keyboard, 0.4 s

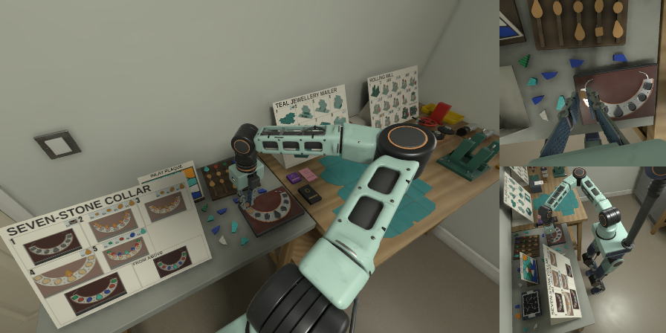R -11 627 483, 0 100 2, 82 -1 57, 19. Base. Head -29 43. Camera 1557, 0 68 73, 100 0 0

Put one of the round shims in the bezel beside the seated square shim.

> d33 f8 s23 q3 x1
